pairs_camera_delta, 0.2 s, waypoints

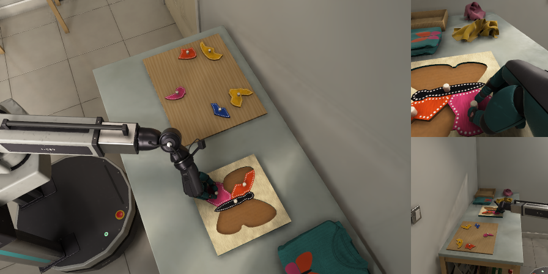R 28 181 1035, 67 38 64, -8 89 -44, 0, tips 17 39 122, 16 65 122, 6 34 78, -8 29 72, -17 31 64. Camera 1037, -3 -45 -89

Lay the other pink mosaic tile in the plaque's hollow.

position x=+0 y=-4 z=-7 grip=+8 thumb thumb_x=-1 thumb_y=-13 thumb_z=+0 index index_x=-1 index_y=+8 index_z=+0 middle middle_x=+0 middle_y=+1 middle_z=+3 ring ring_x=+0 ring_y=+1 ring_z=+3 little little_x=+0 little_y=+0 little_z=+2
